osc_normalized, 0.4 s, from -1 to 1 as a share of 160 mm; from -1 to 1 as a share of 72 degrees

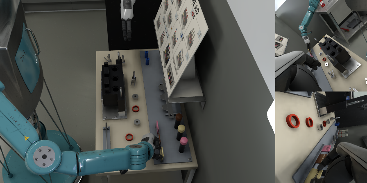R 597 -297 46, 57 0 -82, 1 100 0, 13, tips 15 26 125, 15 65 126, 6 43 72. L 509 226 217, 0 0 -100, 0 100 0, 96, tips 15 12 123, 21 -106 124, 4 -106 125. Base. Camera 447 -846 1075, 7 64 -77, 100 -9 2

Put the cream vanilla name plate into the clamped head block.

[-0.001, -0.002, 0.104, 0.000, 0.000, 0.000, 1.00, 0.000, 0.000, 0.000, 0.000, 0.000, 0.000, 0.000, 0.001, -0.017, 0.000, 0.000, 0.000, 0.000, 0.000, 0.000, -1.00, 0.000, 0.000, 0.000, 0.000, 0.000, 0.000, 0.000, 0.000, 0.000, 0.000, 0.000, 0.000]
